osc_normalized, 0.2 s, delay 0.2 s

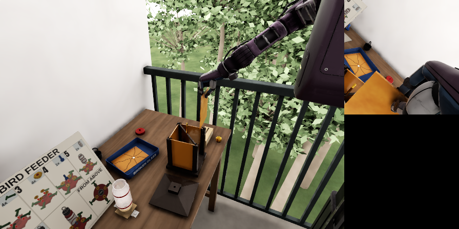R 416 -230 1092, 15 3 -99, 97 18 15, 0, tips 13 32 103, 19 41 105, 5 41 104, -9 36 47, -18 35 43. Base. Camera 131 436 1450, 47 -71 -53, -84 -54 -4

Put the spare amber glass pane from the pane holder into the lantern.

[-0.028, 0.098, -0.070, 0.000, 0.000, 0.000, 1.00, 0.000, 0.000, 0.000, 0.000, 0.000, 0.000, 0.000, 0.000, 0.000, 0.000, 0.000, 0.000, 0.000, 0.000, 0.000, 0.000, 0.000, 0.000]
